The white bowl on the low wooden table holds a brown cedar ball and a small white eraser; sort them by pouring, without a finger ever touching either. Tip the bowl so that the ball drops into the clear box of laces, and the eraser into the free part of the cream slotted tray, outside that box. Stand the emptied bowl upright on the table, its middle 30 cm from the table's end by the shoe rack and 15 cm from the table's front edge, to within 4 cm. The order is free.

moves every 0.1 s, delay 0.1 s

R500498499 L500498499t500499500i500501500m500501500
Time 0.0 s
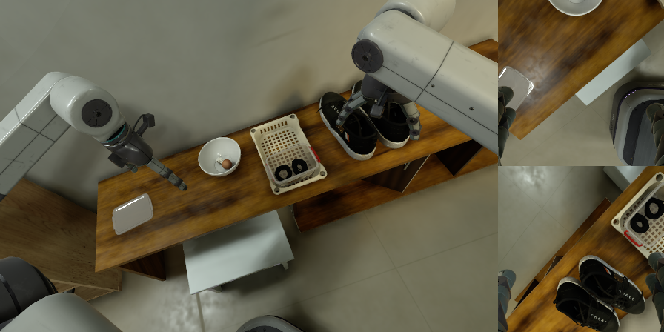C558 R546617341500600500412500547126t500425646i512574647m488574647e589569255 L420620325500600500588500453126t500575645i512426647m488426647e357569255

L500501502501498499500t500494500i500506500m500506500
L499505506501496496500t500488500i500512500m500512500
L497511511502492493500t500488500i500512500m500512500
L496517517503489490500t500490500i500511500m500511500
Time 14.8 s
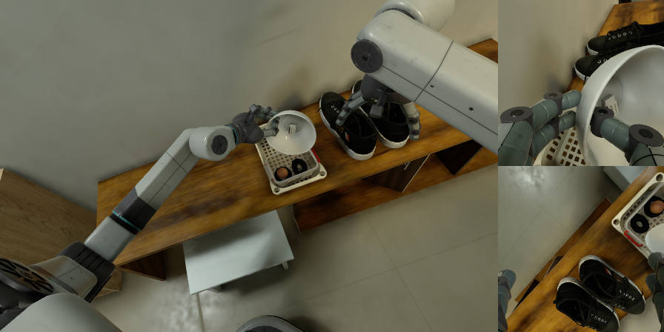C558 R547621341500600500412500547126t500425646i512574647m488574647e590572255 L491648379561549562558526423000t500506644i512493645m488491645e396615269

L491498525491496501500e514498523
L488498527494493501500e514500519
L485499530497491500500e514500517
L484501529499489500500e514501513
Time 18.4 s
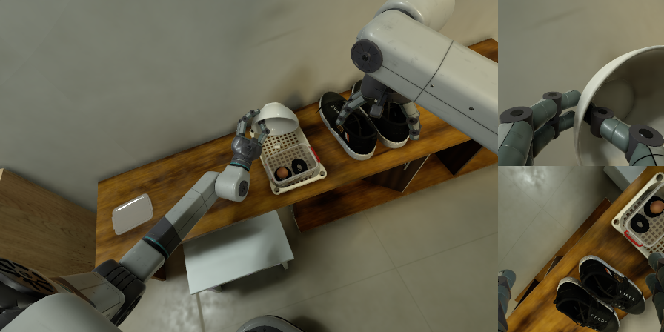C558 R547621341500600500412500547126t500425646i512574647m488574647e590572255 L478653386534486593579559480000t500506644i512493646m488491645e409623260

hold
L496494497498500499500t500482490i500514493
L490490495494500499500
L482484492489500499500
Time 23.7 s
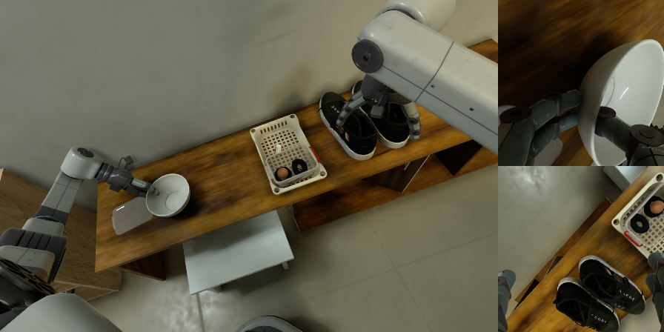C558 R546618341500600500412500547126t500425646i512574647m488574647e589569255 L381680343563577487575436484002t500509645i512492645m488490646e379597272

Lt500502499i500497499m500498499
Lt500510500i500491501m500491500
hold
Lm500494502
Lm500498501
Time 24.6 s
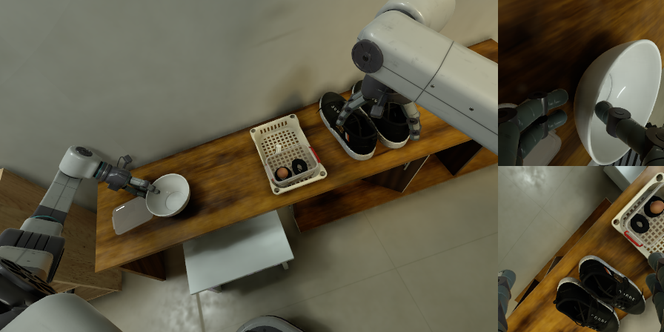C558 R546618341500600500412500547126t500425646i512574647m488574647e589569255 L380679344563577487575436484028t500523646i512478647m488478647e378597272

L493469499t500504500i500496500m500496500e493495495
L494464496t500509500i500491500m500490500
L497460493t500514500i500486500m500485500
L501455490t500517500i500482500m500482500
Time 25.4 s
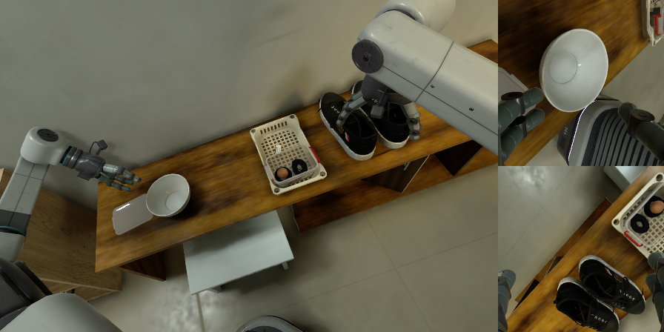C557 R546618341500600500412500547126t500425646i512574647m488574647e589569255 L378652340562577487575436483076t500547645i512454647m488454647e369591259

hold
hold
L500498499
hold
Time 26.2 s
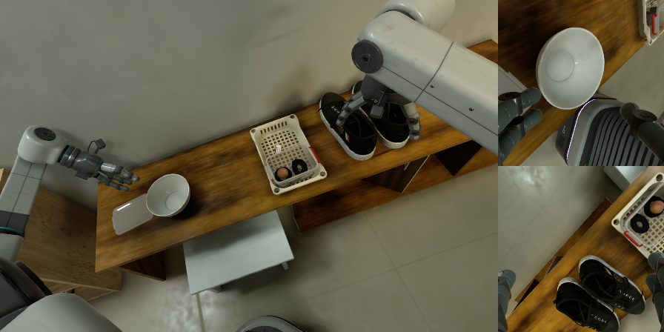C558 R546618341500600500412500547126t500425646i512574647m488574647e589569255 L378651340563577487575436484078t500548645i512453647m488453647e369591258

hold
hold
L500498499
done
